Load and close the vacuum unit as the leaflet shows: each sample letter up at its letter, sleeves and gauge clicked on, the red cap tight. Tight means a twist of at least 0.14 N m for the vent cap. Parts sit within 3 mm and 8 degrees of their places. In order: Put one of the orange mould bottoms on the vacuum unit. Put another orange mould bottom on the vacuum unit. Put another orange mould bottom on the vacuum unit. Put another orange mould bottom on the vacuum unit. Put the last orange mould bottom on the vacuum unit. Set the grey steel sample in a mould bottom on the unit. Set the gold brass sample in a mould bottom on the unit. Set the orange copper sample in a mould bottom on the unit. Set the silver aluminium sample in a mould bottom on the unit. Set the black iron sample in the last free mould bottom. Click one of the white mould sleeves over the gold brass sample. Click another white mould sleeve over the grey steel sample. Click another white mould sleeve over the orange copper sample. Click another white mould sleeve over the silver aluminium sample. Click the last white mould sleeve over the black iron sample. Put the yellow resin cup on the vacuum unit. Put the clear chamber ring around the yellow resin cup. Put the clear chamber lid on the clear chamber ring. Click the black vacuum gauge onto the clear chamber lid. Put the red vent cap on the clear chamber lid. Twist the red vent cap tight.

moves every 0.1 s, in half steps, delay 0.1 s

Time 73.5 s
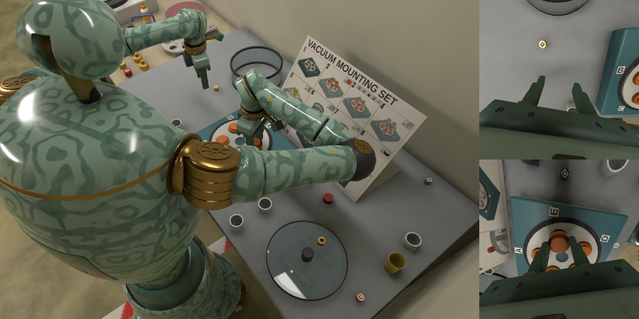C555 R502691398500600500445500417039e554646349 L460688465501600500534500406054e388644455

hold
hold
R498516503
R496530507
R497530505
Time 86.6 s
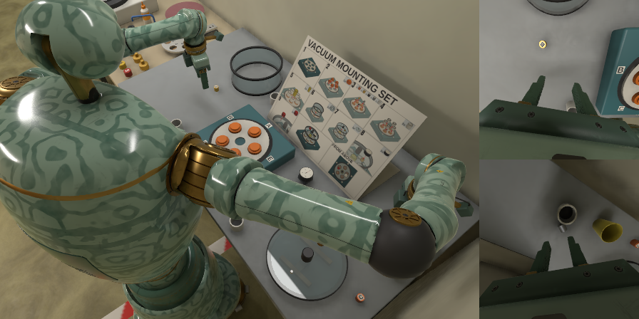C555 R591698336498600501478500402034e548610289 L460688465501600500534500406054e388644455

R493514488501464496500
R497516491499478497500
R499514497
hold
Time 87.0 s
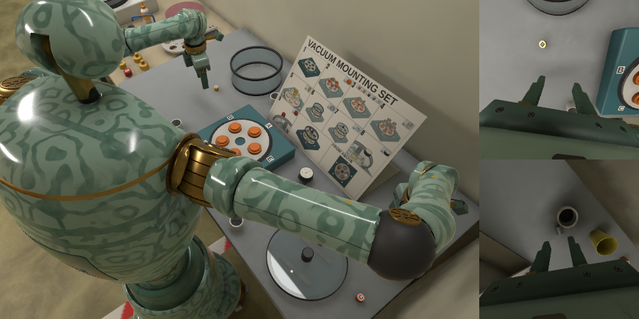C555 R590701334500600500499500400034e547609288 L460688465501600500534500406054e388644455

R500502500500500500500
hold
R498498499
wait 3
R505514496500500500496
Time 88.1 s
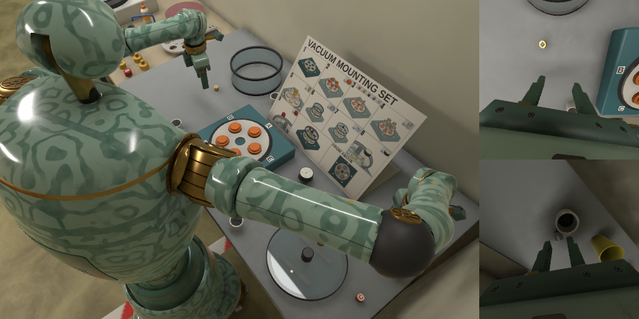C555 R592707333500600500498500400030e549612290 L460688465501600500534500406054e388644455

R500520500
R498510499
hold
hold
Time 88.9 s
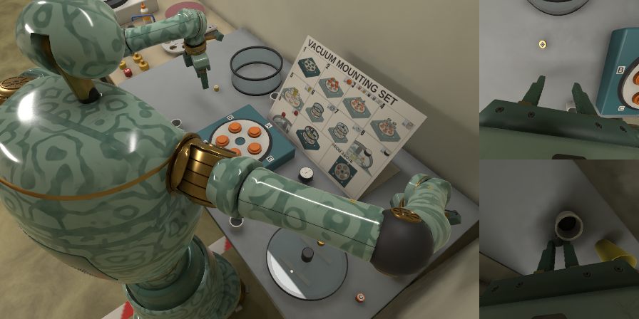C555 R592711333500600500498500400016e550614291 L460688465501600500534500406054e388644455

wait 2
R496488499
R489476502
R476468518
R462466537
R445466555
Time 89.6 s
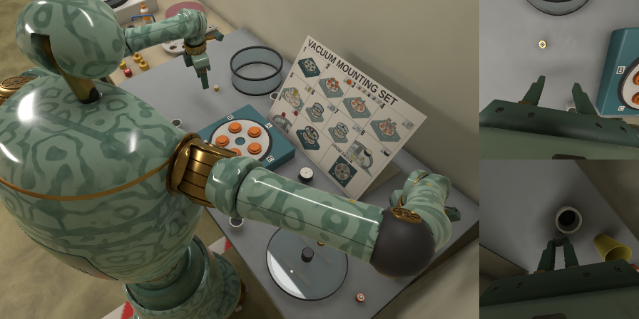C555 R589707334500600500498500400016e549612290 L460688465501600500534500406054e388644455

R430466564
R419470566e499504497
R412478562502502501500
R405484558502510501500
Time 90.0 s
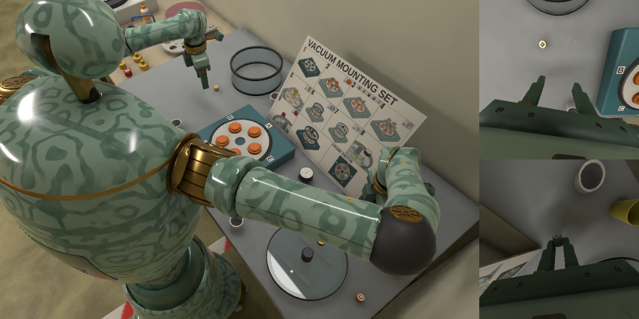C555 R575701347500600500498500400016e548610290 L460688465501600500534500406054e388644455

R401490550500516500500
R398496543500520500500
R393504536501520503500
R393514526501520503500
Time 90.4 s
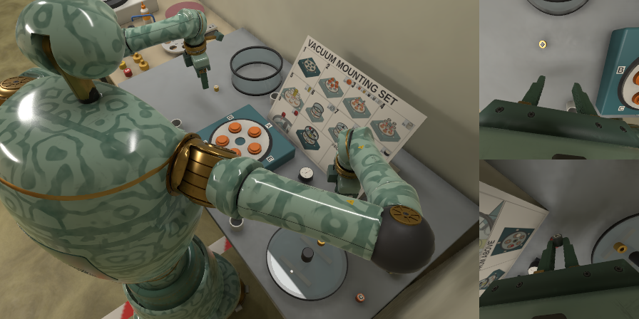C555 R555698358501600500488500401016e550614292 L460688465501600500534500406054e388644455

R396522521502520501500
R413534513502518501500
R436542506502516501500
R466536501
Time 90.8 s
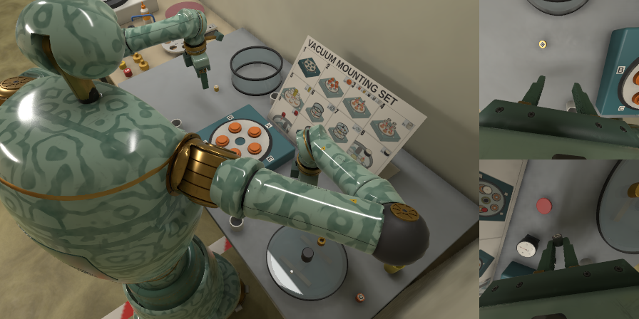C555 R534703362501600500474500403016e553623297 L460688465501600500534500406054e388644455

R487526498
R497518498
R501516498
R500514500
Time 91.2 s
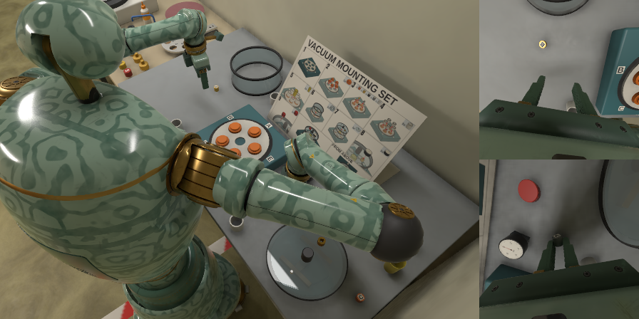C555 R529710362500600500470500405016e554628300 L460688465501600500534500406054e388644455

R500512500
hold
hold
R500506500499500502500
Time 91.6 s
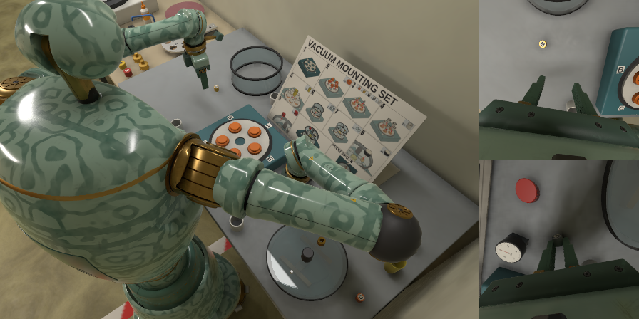C555 R529711362500600500470501405016e554629300 L459688465501600500534500406054e388644455

hold
hold
R500502500500500500513
R500500500
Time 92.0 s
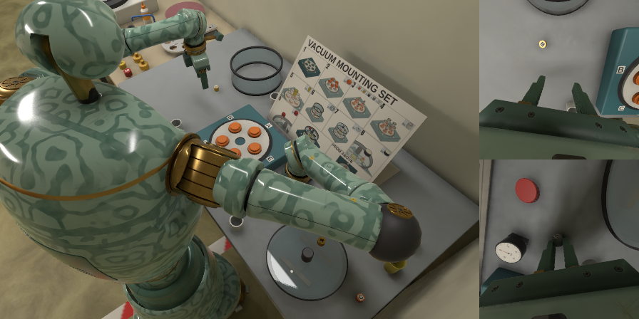C555 R529711362500600500470500405016e555629301 L459688465501600500534500406054e388644455

hold
hold
hold
hold
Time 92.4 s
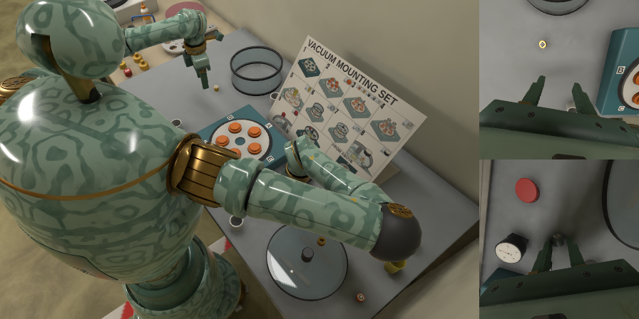C555 R529711363500600500470500405029e555629301 L460688465501600500534500406054e388644455

hold
hold
R499496497503500514500
R501494496509500527500
R502494497511500534500
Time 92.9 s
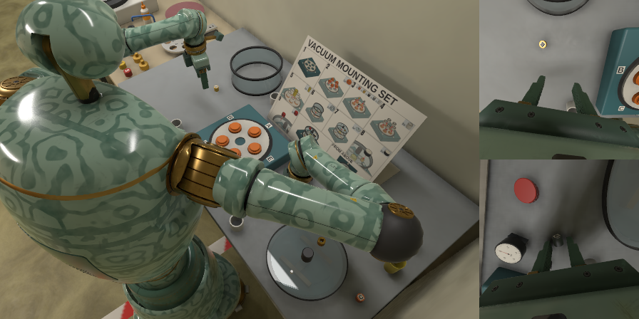C555 R529711362494600501470499405029e554628300 L460688465501600500534500406054e388644455

R504494498510500535500
R506494499510500535500
R506496499511500534500
R505498496511500534500
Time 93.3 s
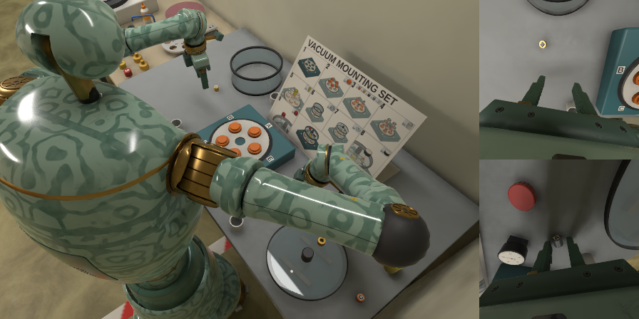C555 R530710362469595509470499405029e553621296 L460688465501600500534500406054e388644455

R505498496511502534500
R504498498511502534500
R504500498510500535500
R502500497510500535500
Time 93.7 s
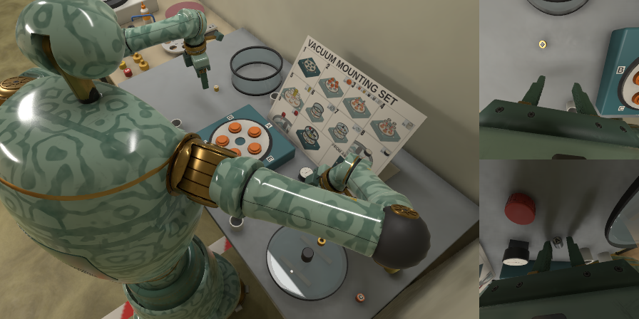C555 R531710362447583517470500405029e552620295 L460688465501600500534500406054e388644455

R501500498510500533500
R500500500507500519500
R500500500
hold
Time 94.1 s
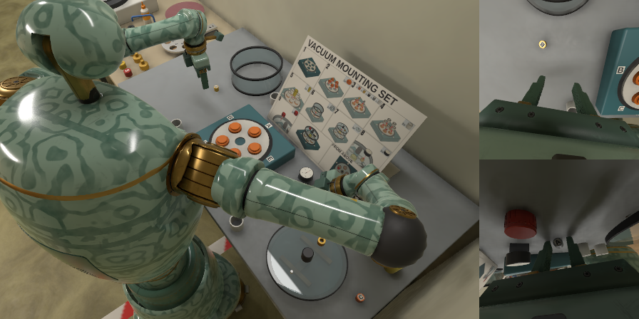C555 R532710362433571522470500405029e553624297 L460688465501600500534500406054e388644455

hold
hold
R497500501
R498500503500500500470
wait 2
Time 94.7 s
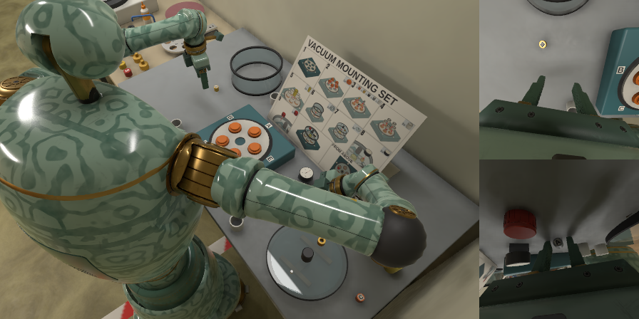C555 R532710362433571521470500405025e553624297 L460688465501600500534500406054e388644455

hold
R498498499
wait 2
R499474502
R495448508
R487424523
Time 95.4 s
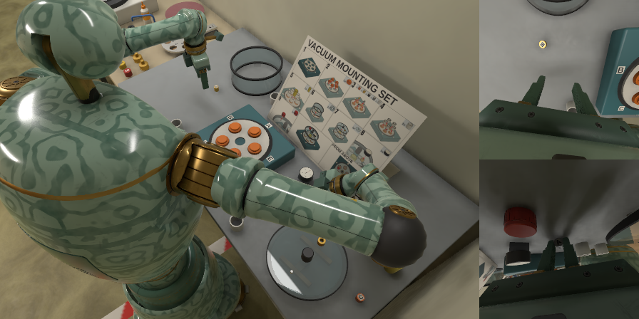C555 R532708362433571522470500405016e553623297 L460688465501600500534500406054e388644455

R481420533506494499500
R486446525529468492500
R495480508556440484500
R500498500570428481500
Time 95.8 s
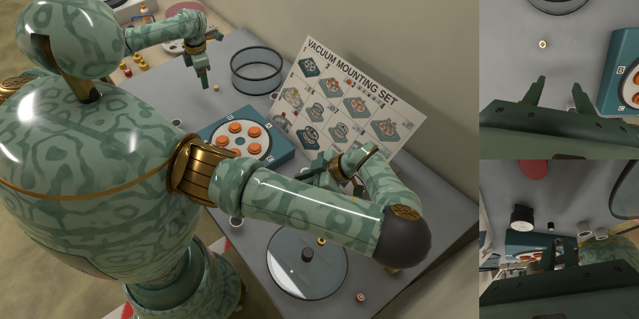C555 R529694367433571521479509403016e552618295 L459688465501600500534500406054e388644455

R501500498571426479500
R500498500570426477500
R500498500570424477500
R500500500572424478500
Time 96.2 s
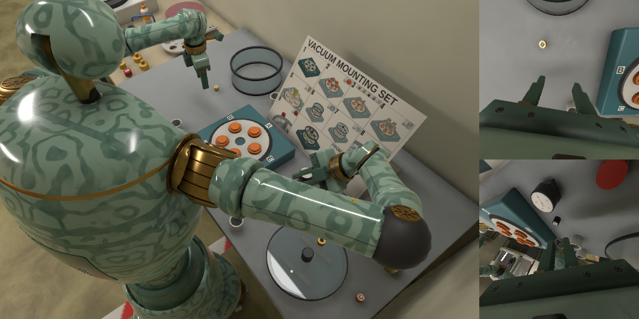C555 R529694367433571521533555423016e552619294 L460688465501600500534500406054e388644455

R498500499572424478500
R498500499572424478500e499508497
R500498500572424478500
R500498500572424478500
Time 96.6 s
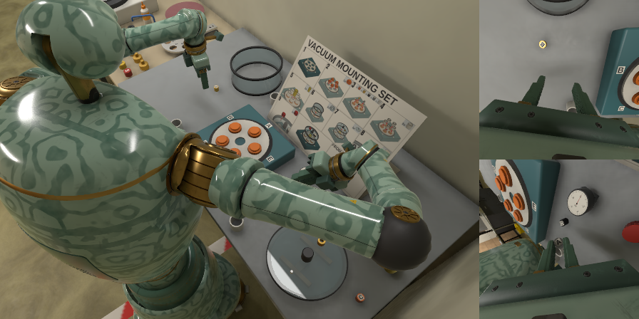C555 R529694367433571522570570489016e552619294 L460688465501600500534500406054e388644455

R498500499572424478500
R498500499572424478500
R498498499572424478500
R500498500569424478500
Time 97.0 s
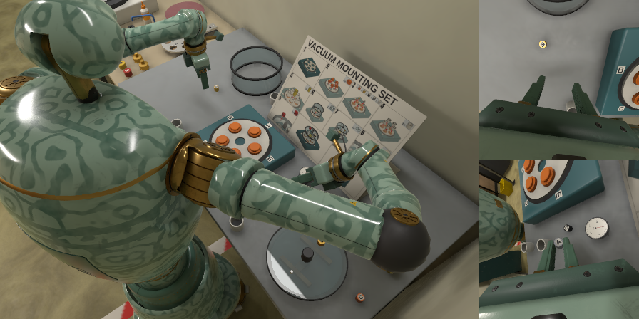C555 R529694367433571522566544561016e552620294 L460688465501600500534500406054e388644455

R497496505566430479500
R482480531542456487500
R466462559515482495500
R458456575503496499500
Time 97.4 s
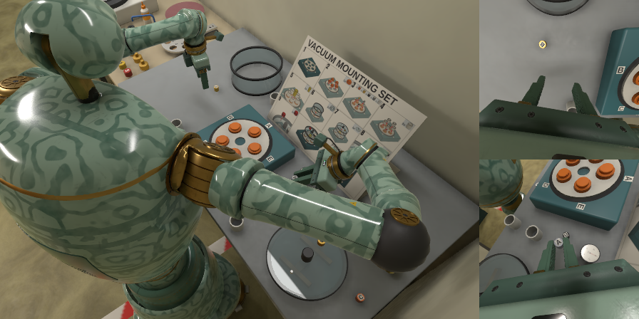C555 R528692370433571522532501595016e552621295 L460688465501600500534500406054e388644455

R457458577
R457464577
R457470577
R458478575
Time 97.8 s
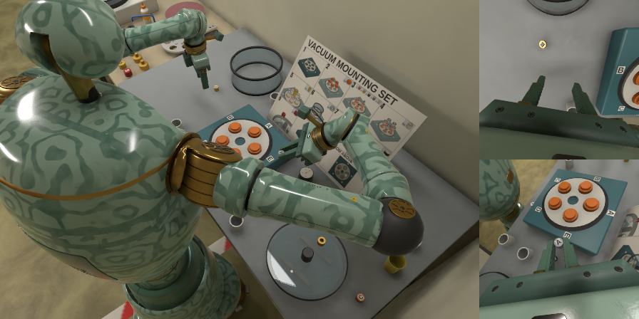C555 R519684386432571521530500595016e556629304 L460688465501600500534500406054e388644455

R458486575
R457494577
R457500577e504534579
R458506575
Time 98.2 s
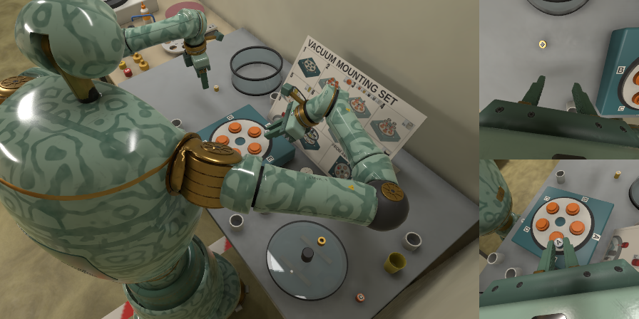C555 R510681402432571521530501595016e558639319 L460688465501600500534500406054e388644455

R461510570
R474518543
R491524513
R501520498
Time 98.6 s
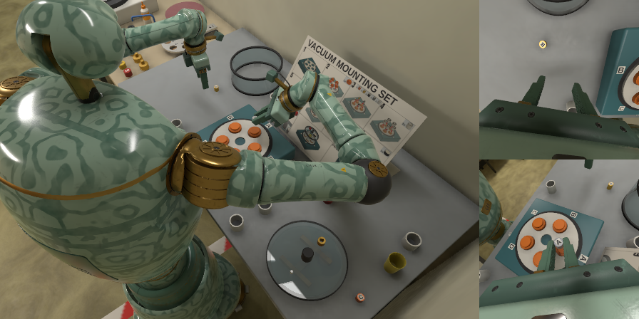C555 R502683416432571521530501595016e557644334 L460688465501600500534500406054e388644455

R499510497
R498504499
hold
hold
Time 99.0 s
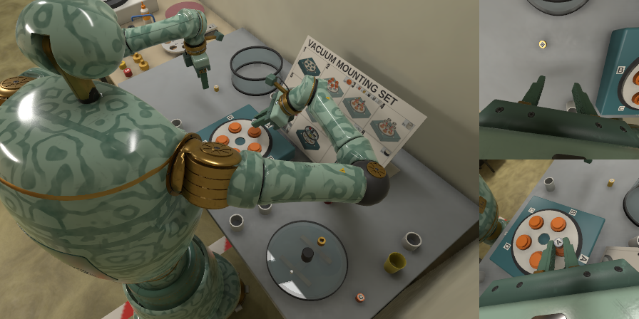C555 R502686416432571521530500595016e557645334 L460688465501600500534500406054e388644455

hold
hold
R498514499
R498530499
R498528499
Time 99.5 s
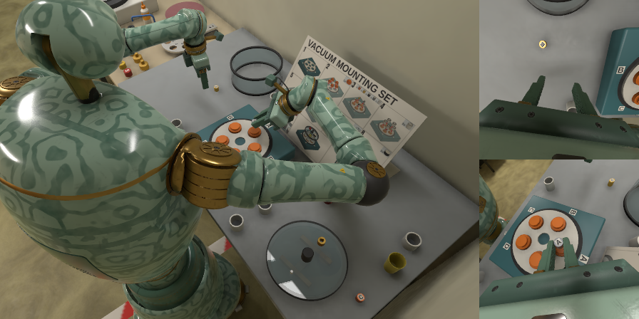C555 R502687416433571521530500595016e557646334 L460688465501600500534500406054e388644455

R499518497
R498512499501500498500
R497510501
R497506501
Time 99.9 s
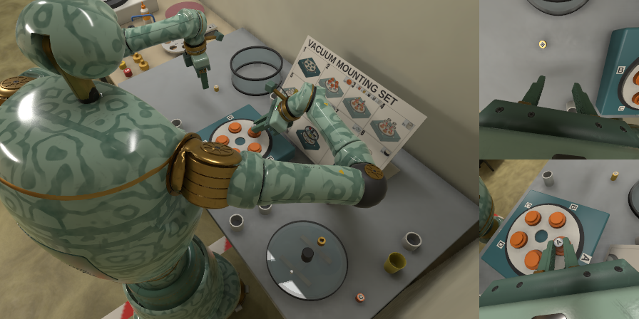C555 R502692416433571522530500595016e556648334 L460688465501600500534500406054e388644455

hold
hold
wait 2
R499502497500500500513
R501500498
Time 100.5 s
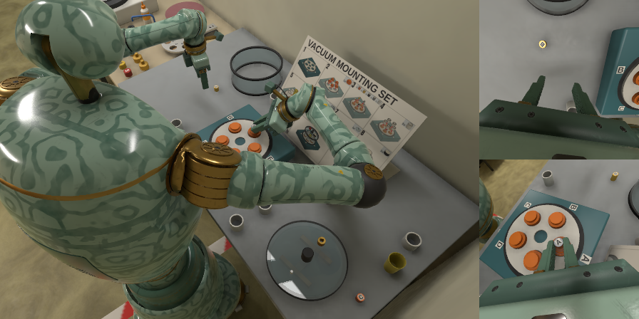C555 R502692416432570522530500595016e556648334 L460688465501600500534500406054e388644455

hold
hold
hold
hold
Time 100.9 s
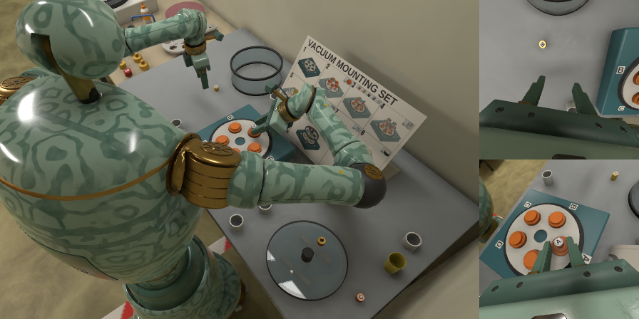C555 R502692416432570522530500595029e556648334 L460688465501600500534500406054e388644455

hold
R498480499
R502464497499500497500
R517464485495500485500
R531474470491500473500
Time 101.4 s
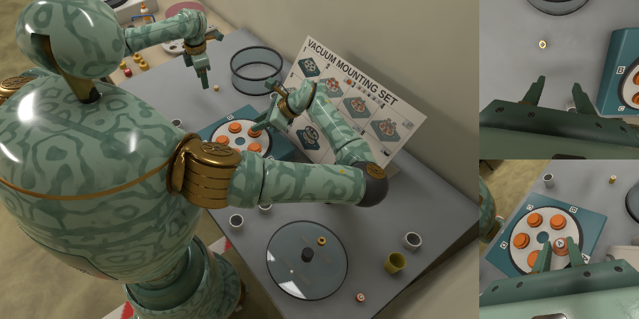C555 R503688416434572521530500595029e556646334 L460688465501600500534500406054e388644455

R542488461489500466500
R547498457490500465500
R548504455490500465500
R548506455487500465500
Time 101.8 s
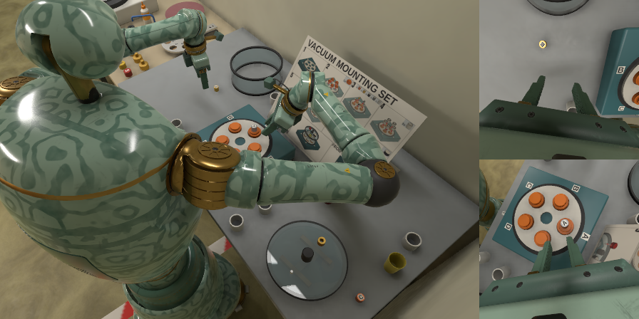C555 R512686407453587516531499595029e558639330 L460688465501600500534500406054e388644455

R548506455487500465500
R549506453488500464500
R549506453488500464500
R548504455488500464500
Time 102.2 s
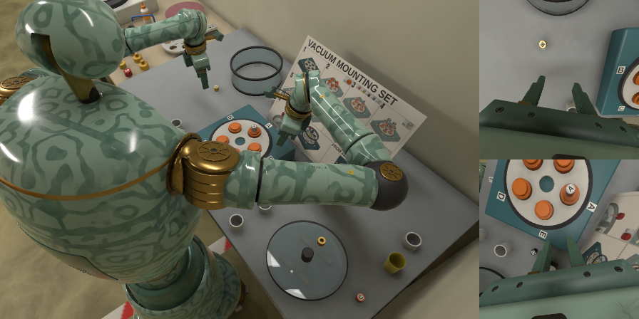C555 R522687398477597508531499595029e559634326 L460688465501600500534500406054e388644455

R546504458489500466500
R541502462490498472500
R525500476495498482500
R509500489497500493500
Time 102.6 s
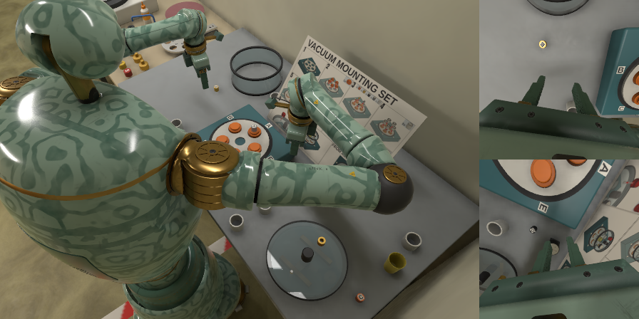C555 R531688390498600501530499595029e559631322 L460688465501600500534500406054e388644455

hold
hold
B500500499
B498503493
